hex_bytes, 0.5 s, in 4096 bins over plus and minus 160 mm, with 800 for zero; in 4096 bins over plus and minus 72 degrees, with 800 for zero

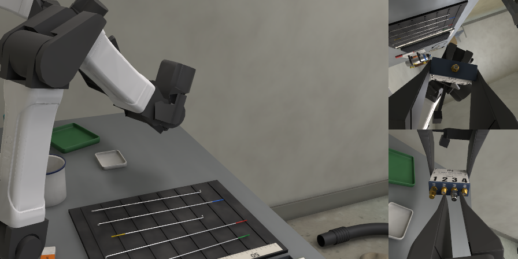R -123 360 1022, -32 26 91, 56 -72 40, 17. L -153 374 1080, 66 44 -61, 74 -52 43, 54. Camera 536, 2 40 92, 100 -5 0

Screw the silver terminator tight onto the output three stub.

8147F17F980F8004D6C4F800800800800800800687
